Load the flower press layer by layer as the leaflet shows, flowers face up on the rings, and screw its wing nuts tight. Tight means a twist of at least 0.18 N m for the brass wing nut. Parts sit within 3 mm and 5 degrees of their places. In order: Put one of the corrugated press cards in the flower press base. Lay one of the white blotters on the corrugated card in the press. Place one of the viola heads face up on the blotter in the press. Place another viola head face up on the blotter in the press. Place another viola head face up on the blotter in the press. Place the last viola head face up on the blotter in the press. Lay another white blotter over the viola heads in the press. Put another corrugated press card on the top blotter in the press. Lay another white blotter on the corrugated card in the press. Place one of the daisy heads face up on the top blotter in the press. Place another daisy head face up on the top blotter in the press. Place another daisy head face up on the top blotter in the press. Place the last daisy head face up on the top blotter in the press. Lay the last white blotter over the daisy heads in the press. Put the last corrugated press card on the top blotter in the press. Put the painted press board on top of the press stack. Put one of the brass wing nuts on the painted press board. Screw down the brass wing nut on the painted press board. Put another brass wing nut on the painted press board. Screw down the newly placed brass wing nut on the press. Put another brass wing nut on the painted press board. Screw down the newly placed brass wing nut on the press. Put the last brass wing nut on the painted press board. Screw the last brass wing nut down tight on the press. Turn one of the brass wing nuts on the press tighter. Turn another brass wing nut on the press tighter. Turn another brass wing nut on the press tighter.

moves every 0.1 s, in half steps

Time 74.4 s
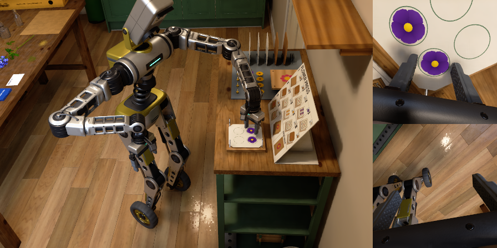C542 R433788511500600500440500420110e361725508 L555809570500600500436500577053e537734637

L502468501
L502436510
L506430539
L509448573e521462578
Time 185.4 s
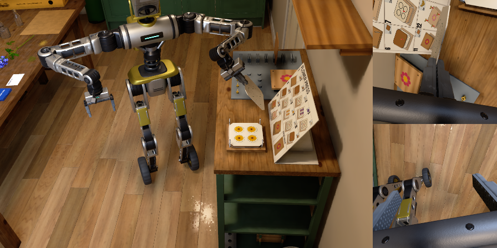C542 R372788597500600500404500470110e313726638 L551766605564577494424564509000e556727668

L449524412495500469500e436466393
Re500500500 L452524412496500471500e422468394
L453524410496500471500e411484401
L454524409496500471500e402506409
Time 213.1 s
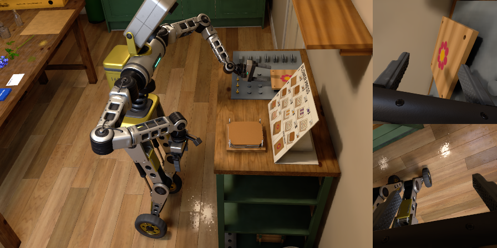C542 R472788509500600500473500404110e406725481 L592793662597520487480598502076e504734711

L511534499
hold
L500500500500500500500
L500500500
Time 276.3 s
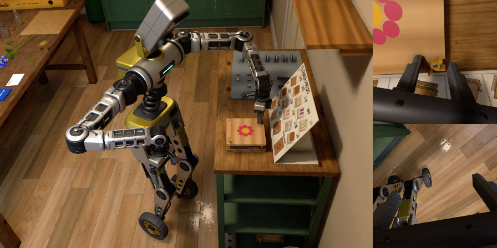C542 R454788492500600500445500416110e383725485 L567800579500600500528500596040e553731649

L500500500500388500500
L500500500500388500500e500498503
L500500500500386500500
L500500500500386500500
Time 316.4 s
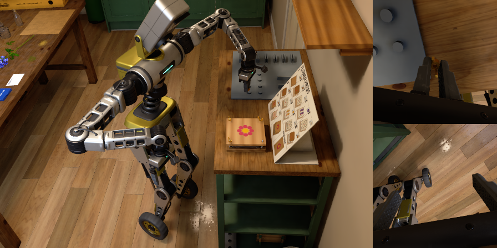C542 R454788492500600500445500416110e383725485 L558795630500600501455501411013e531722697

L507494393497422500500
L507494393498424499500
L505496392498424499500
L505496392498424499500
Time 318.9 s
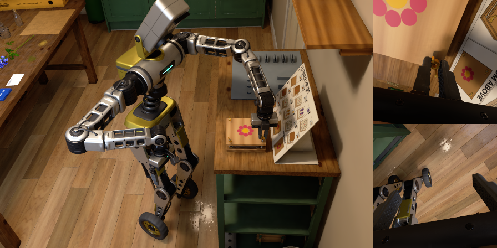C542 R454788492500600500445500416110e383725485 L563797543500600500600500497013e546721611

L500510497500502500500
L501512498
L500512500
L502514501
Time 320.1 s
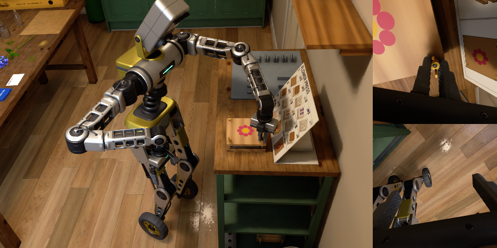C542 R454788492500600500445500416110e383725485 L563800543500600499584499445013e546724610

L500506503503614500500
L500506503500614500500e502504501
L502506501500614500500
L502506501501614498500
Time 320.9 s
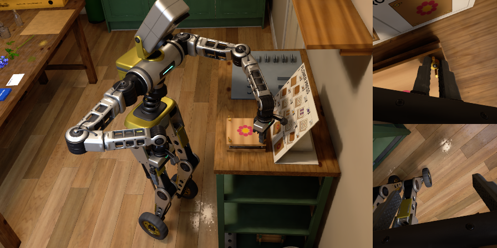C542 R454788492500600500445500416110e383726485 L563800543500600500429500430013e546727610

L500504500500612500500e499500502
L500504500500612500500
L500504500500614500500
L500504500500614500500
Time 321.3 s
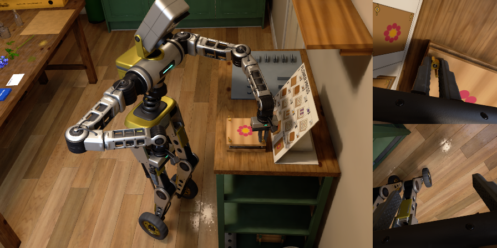C542 R454788492500600500445500416110e383725485 L563800543500600500400500506013e546728611

L500504500500614500500e500502500
L500504500500612500500
L500504500500612500500
L500504500500614500500
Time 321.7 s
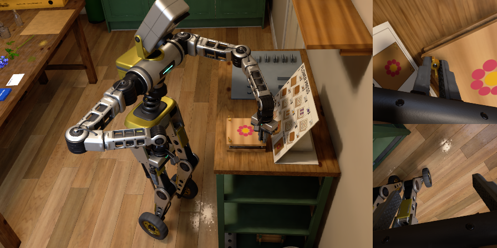C542 R454788492500600500445500416110e383725485 L564800543500600500438500578013e546729611

L500504500500614500500e499498502
L499502502500612500500
L499502502500612500500
L499502502500612500500
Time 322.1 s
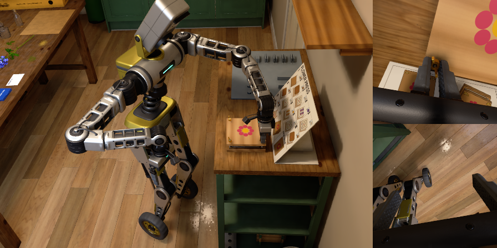C542 R454788492500600500445500416110e383724485 L564800543500600500517500599013e546729611

L499502502500612500500e501502498
L499502502500614500500
L499502502500614500500
L499502502500604500500e501502498
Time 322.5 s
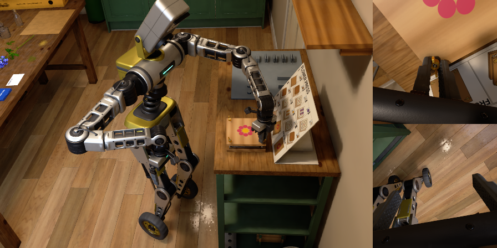C542 R454788492500600500445500416110e383725485 L564800543500600500584500554013e546730611

L499502502500566500500
hold
hold
hold
L500502503502500501527
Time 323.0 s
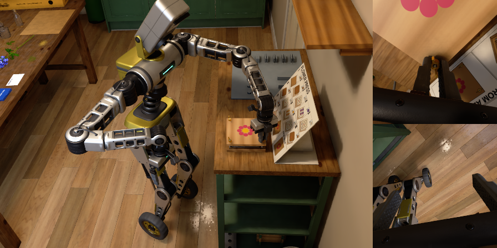C542 R454788492500600500445500416110e383725485 L563800543500600500593500536013e546730611

hold
hold
hold
hold
hold
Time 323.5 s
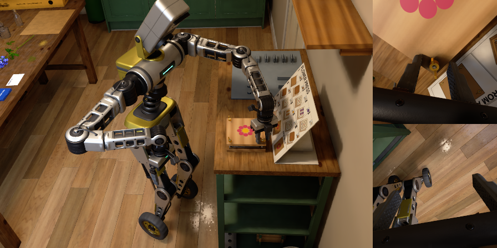C542 R454788492500600500445500416110e383725485 L563801543500600500593500536040e546730611

L498500499500474500500
L498500499500430500500
L500500500500400500500e500496500
L502500501500388500500
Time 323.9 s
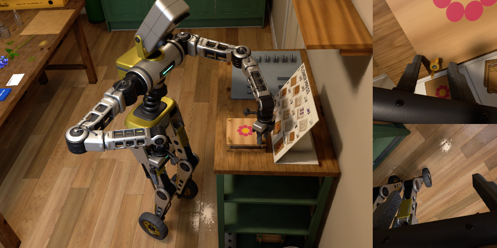C542 R454788492500600500445500416110e383725485 L563800543500600500561500579040e546730611

L501500498500386500500
L500500500500388500500e500496500
L500500500501388498500
L500500500501388498500
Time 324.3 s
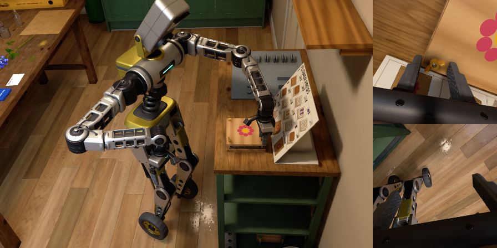C542 R454788492500600500445500416110e383724485 L564800543500600500491500600040e546729611

L498500499500388500500e500496494
L500500500500386500500
L500498500500386500500
L500500500500388500500e499492502
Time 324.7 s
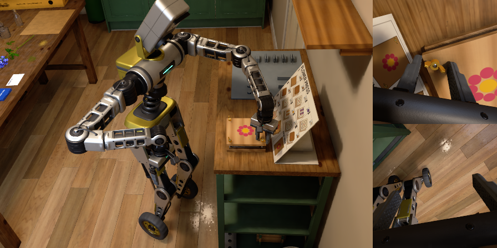C542 R454788492500600500445500416110e383725485 L563800543500600500414500551040e546729611

L500500500500388500500
L500500500500388500500
L500500500500386500500
L500500500500386500500e500494497
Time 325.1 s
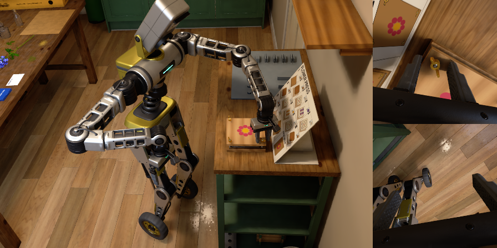C542 R454788492500600500445500416110e383725485 L564801543500600500402500480040e546728611

L500500500500388500500
L500500500500388500500
L500500500500388500500e499492502
L500500500500388500500
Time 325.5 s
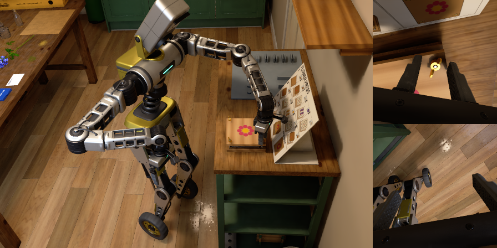C542 R454788492500600500445500416110e383725485 L564801543500600500450500414040e546727610

L500498500500386500500
L500500500500386500500e500494497
L500500500500388500500
L500500500498388499500
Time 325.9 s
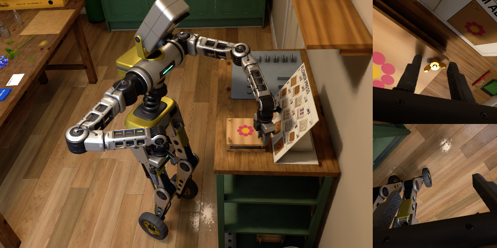C542 R454788492500600500445500416110e383725485 L563800543500600500531500405040e546725610

L500500500500388500500e500494497
L500500500500388500500
L500500500500386500500
L500500500500386500500e500492500
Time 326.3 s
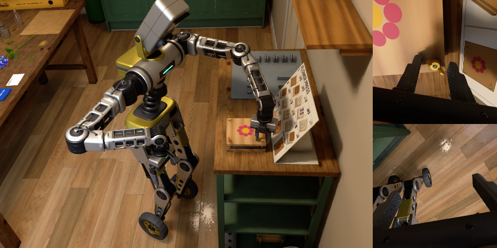C542 R454788492500600500445500416110e383725485 L563801543500600500596500470040e546725610

L500500500500412500500
L500500500500458500500
hold
hold
hold
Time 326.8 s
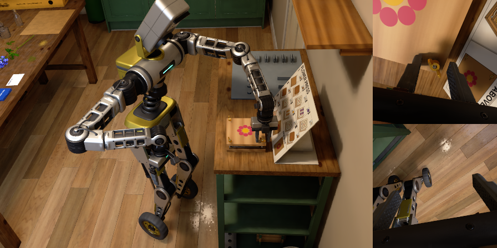C542 R454788492500600500445500416110e383724485 L563801543500600500600500499040e546724609

L500500500500500500460
hold
hold
hold
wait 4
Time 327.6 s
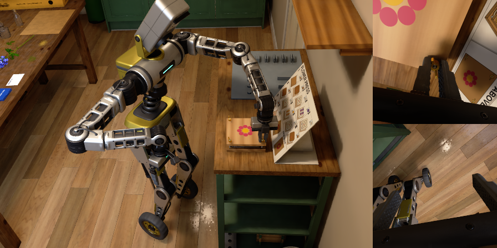C542 R454788492500600500445500416110e383724485 L563801543500600500600500499013e546724609

L500498500500526500500
L500498500500570500500
L500500500500602500500e502502501
L500500500500610500500
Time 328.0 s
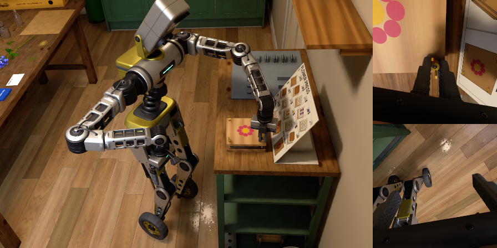C542 R454788492500600500445500416110e383725485 L564801543500600500594500466013e546725610

L500500500500612500500
L500500500500614500500e500502503
L500500500500614500500
L499500502500612500500
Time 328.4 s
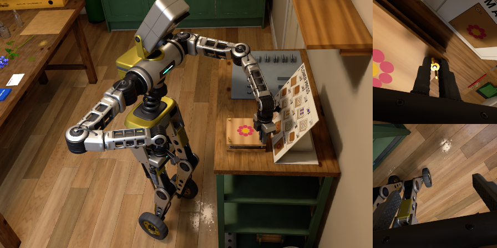C542 R454788492500600500445500416110e383725485 L564801543500600500527500404013e546726610

L499500502500612500500
L499500502500612500500e501502498
L499500502500612500500
L499500502500614500500
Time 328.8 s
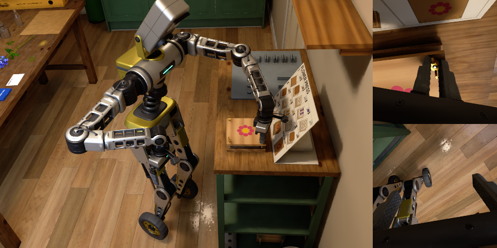C542 R454788491500600500445500416110e383725485 L564801543500600500447500415013e546727610

L499500502500614500500e501504498
L499500502500612500500
L499500502500612500500
L500500503500614500500e501502498
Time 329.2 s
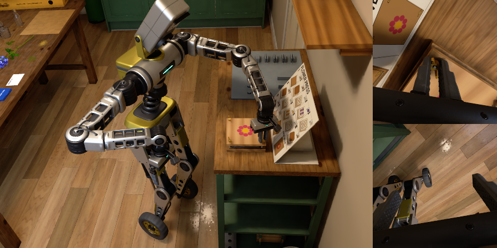C542 R454788492500600500445500416110e383725485 L563801543500600499401500483013e546728611

L500500503501614498500
L500500503501612498500
L500500503501612498500e500500503
L500500503501614498500
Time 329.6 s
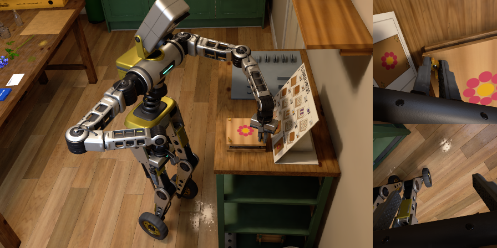C542 R454788492500600500445500416110e383725485 L563801543500600500416500554013e546729611

L500500503501614498500
L502500501500612500500e500500500
L502500501500612500500
L502500501501612498500
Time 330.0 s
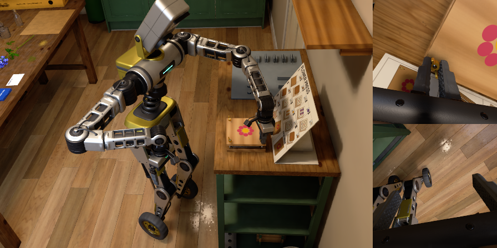C542 R454788492500600500445500416110e383725485 L563801543500600500495500600013e546729611

L502500501501612498500
L502500501500614500500e500498503
L502500501500614500500
L500500500500612500500
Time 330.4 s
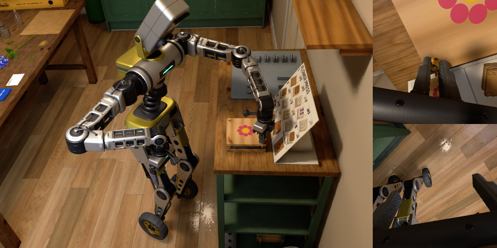C542 R454788492500600500445500416110e383725485 L563801543500600500571500570013e546730611

L500500500500588500500
L500500500500544500500
hold
hold
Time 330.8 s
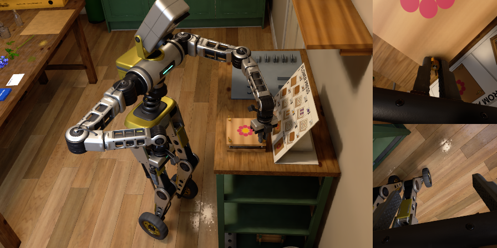C542 R454788492500600500445500416110e383725485 L563801543500600500593500536013e546731611

R520502514500490500460 L500500500500500500527
R541504532501478498460
R558504544503468497460
R566504548502464494476 L500500500500492500500
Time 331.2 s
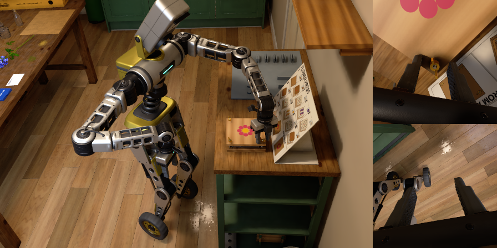C542 R462788497501600501458501409059e391725481 L563801543500600500593500536040e546731611

R568504550505466491500 L500500500500452500500e500492497
R565504550509468487500 L500500500500410500500
R563504546510468482500 L500498497500392500500
R563504546508468481500 L500500500500388500500e500498500
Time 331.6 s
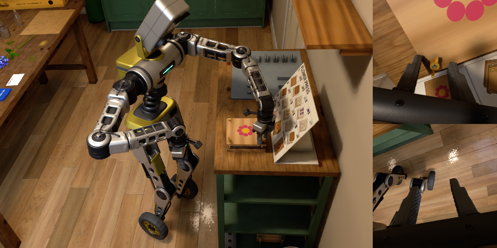C542 R476789508509599507482509402046e405726477 L563801543500600500560500580040e546730611

R562502547508468481500 L500500500500388500500
R561502546510468479500e541504495 L500500500500388500500
R560502543508470478500e539504497 L500500500500386500500e500496497
R562502545507472477500e541508498 L500500500500386500500
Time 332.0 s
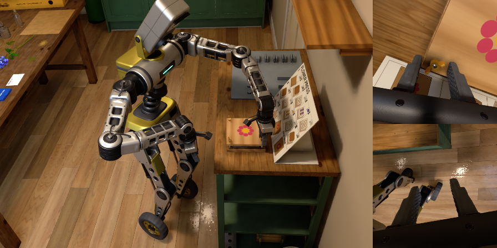C542 R489790518521596517508516402046e414728476 L564801543500600500480500598040e546729611

R561502546505472475500 L498500499500388500500
R561502546505470475500 L500500500500388500500e500496497
R561502546504470477500 L500498500500388500500
R562502545502472476500 L500498500500388500500
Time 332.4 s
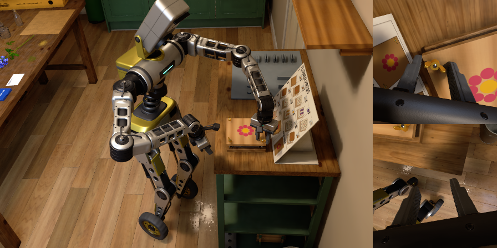C542 R503790528532591526532516407046e424731476 L564801543500600500414500551040e546728611

R560502543502474473500 L500500500500386500500e498492499
R559500545502474473500 L500500500500388500500
R556500542501476474500e545506509 L500498497500396500500
R554502541499478476500e556466508 L500502500500402500500
